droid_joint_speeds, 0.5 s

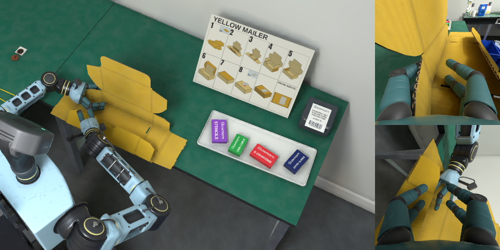R joints 54 9 -87 105 22 -40 37, 369 235 76, 31 83 -46, 15 44 89, 35, tips 19 -26 131, 19 25 131, -19 25 131, -19 -34 132. L joints -11 39 10 96 112 -60 5, 479 278 31, 56 -78 -27, -82 -57 -6, 30, tips 19 23 131, 19 -23 131, -19 -23 131, -19 23 131. Torso joints 617. Base. Camera -66 -714 1692, 37 35 -86, 74 -68 4

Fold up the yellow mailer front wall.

[-0.31, 0.17, -0.02, 0.38, -0.42, -0.11, 0.10, 0.69, 0.000, 0.000, 0.000, 0.000, 0.000, 0.000, 0.000, 0.000, 0.000, 0.000, 0.023, 0.003, 0.00, 0.00, 0.00, 0.00, 0.00, 0.00, 0.00, 0.87, 0.000, 0.000, 0.000, 0.000, 0.000, 0.000, 0.000, 0.000, 0.000, 0.000, 0.000, 0.000, 0.000, 0.000, 0.000, 0.000]
